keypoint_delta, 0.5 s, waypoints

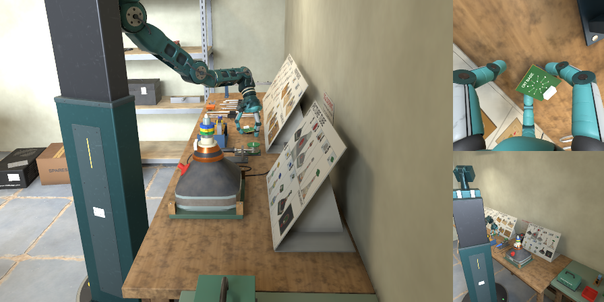R 91 555 1694, 0 100 0, -43 0 90, 67, tips 0 -48 152, 34 19 153, -33 19 153. Base. Camera 1332, -1 36 93, 100 3 0

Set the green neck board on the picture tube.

R495378489496501519519498498t500500500i477487492m522487492 B500500500
